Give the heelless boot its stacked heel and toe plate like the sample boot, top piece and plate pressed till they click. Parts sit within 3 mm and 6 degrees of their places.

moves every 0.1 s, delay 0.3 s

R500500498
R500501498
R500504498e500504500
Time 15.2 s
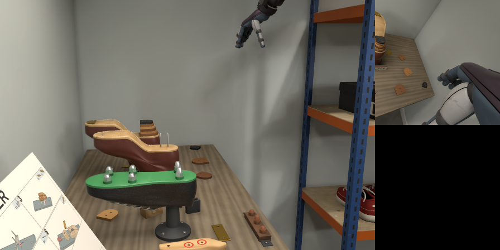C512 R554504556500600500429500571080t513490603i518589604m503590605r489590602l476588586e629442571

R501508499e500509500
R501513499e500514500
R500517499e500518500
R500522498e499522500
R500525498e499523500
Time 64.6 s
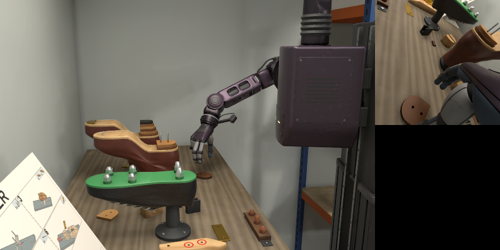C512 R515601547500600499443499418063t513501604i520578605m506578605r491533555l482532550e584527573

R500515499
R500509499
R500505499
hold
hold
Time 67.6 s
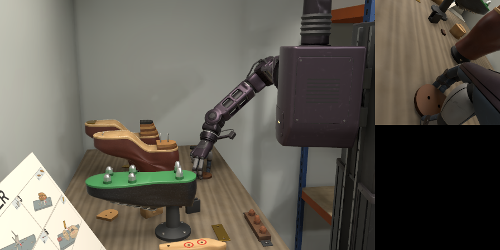C512 R515614547500600500443500418046t512510604i520568605m505569605r492535548l482534543e575527573

R500454499
R500449499e522495498
R500447498
R498448497500499499500
R495450494500497499500
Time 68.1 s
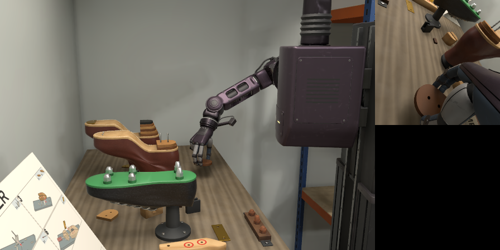C512 R515600548500600500443500418046t512510604i520568605m505569605r492536547l482535543e585526573

R490457488500493500500
R484465481499489500500
R478471474499485500500
R474475470500483499500
R472476468500482500500
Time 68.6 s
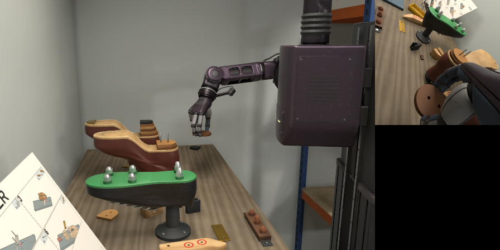C512 R513574545500600501447501415046t512510604i520568605m505569605r492536547l482535543e588524572

R472476467500482500500
R473476468500482500500
R473476467500482500500
R474477468500482500500e453484487
R474478468500482500500e454481483
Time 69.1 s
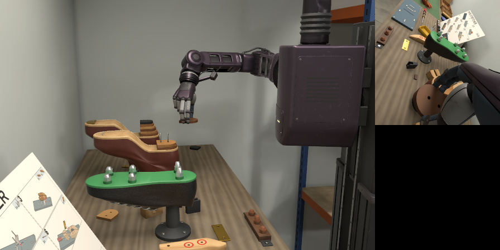C512 R500560531500600500474500403046t512510604i520568605m505569605r492536547l482535543e566520573

R477484472500484500500e461480482
R482492477500487500500e470485484
R489499485500492501500e481492489
R495504492500496500500
R498504497
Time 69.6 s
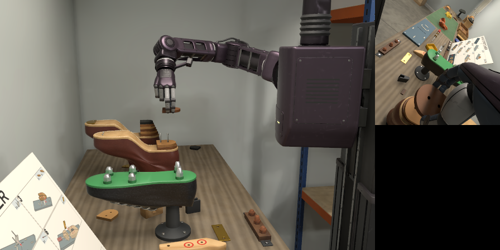C512 R487549515501600501506501400046t512510604i520568605m505569605r492536547l482535543e541511566

R500502499
R501500499500500501500
hold
hold
hold
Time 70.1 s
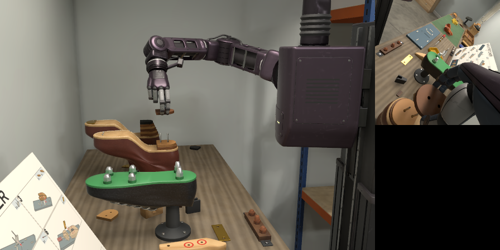C512 R483550511501600501514500401046t512510604i520568605m505569605r492536547l482535543e536509562

R500506499
R501512499
R501520499
R501525499499500500500
R500525499
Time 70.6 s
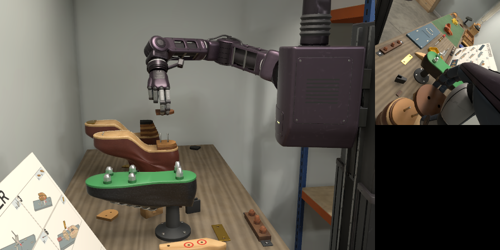C512 R483551511500600500514500401046t512510604i520568605m505569605r492536547l482535543e536510563

R501520499
R501513498
R501508498
hold
hold
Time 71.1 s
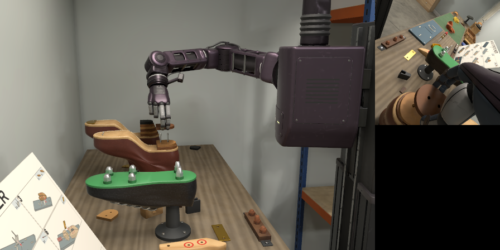C512 R484562511500600499514499401046t512510604i520568605m505569605r492536547l482535543e536515563

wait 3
R501499499
Rt502523496i498486498m500488497
R501499499
hold
hold
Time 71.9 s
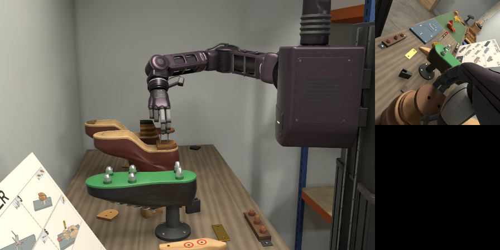C512 R484564511500600500514500401046t512510604i520568605m505569605r492536547l482535543e536516563

R500500499
R500501500
R501503499e500498500
R501503499
R501503499
R500504499
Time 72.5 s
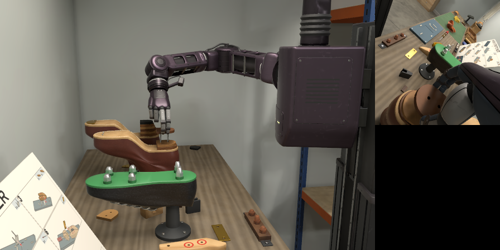C512 R484565511500600500514500401046t513510604i519568605m505568605r492536547l482535543e536516563

hold
hold
R501499499
hold
hold
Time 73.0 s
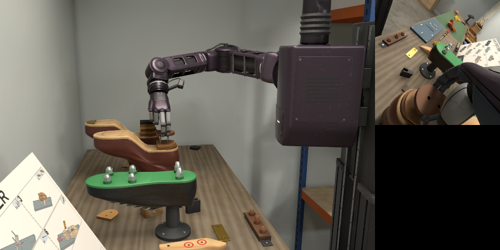C512 R484566511500600500514500401046t513510604i519568605m505568605r492536547l482535543e536516563

R501503499
R501508499
R501512499
R500513499
R500510499
R501506499t501518498i499490499m500492498
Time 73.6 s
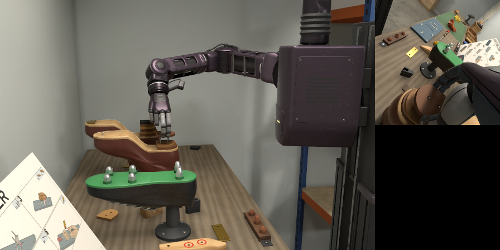C512 R484567511500600500514500401046t513510604i519568605m505568605r492536547l482535543e536516563

R501503499t500506500i500497500m500497500
Rt500499500i500501500m500501500
Rt500497500i500503500m500503500
Rt500496500i500505500m500505500
Rt500494500i500507500m500506500r500498502l500499503
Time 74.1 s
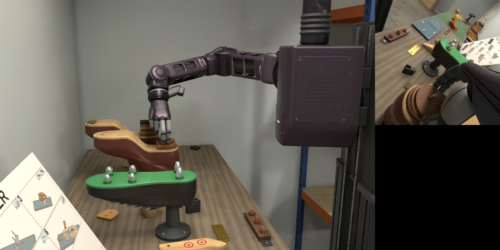C512 R484573511500600499514499401047t513509604i519568605m505569605r492536547l482535543e535518563

Rt500497500i500504500m500503500r500498505
Rt500499500i500501500r500500504l501498505
Rt500501500r500500503l500500503
Rl500500502
Rr500500502l500500501
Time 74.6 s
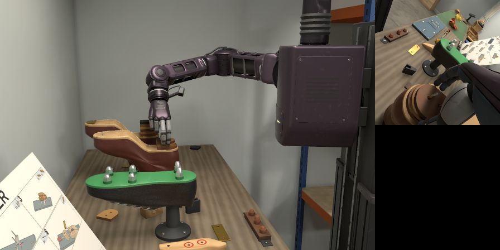C512 R484573511500600500514500401060t513503605i520575605m505575605r492534549l482534545e535518563

Rr500500502l500500501
Rl500500501
Rr500500502l500500501
R501498499r500499502l501499502
R501496499l501499501
R500488499
R500478499
R500470500500502500500t500488499i500511500m500512500
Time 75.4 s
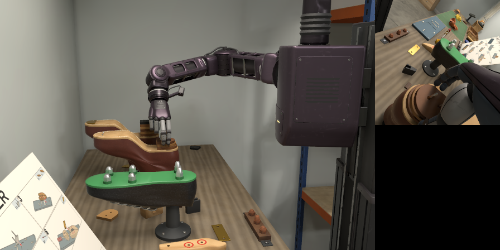C512 R484572511500600500514500401058t512504605i520575605m505575605r492534555l482533549e535518563

R499467502500505500500t500486499i500514499m500515500e505485501
R497473506500509500500
R494484510501514500500
R492492513500518500500
R492497514500519500500
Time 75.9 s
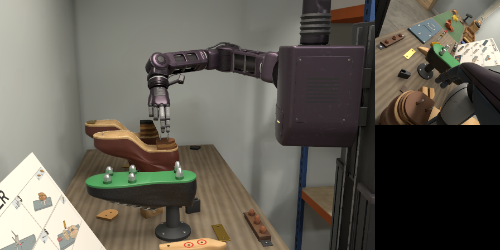C512 R483561512500600499511499401078t512494604i520585606m505584606r492534556l482533550e537514564

R492498515500519500500
R492498514501519500500
R492498514501520500500
R492499514500520500500
R492499514500519500500e511498504
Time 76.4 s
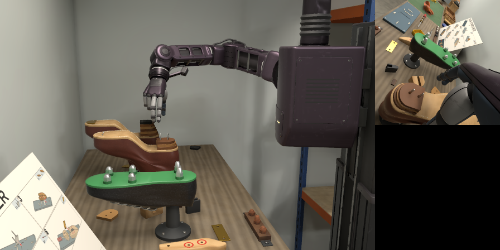C512 R479556519500600500481500402080t512490603i520589604m505590605r492534556l482533550e542512566

R491498514501519500500e510495503
R491498514501519500500
R492498514500519500500
R492498514500520501500
R492498515501520501500
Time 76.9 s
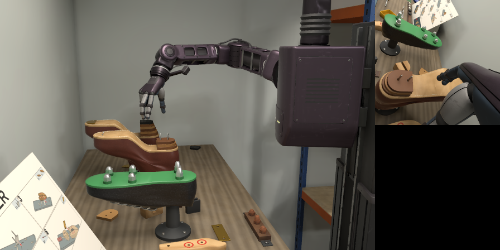C512 R475556527501600500448500415080t512490603i520589604m505590605r492534556l482533550e547512568

R492498514501519500500
R492498513500518500500
R493498511500515500500
R496499508501511500500
R498499504501506500500
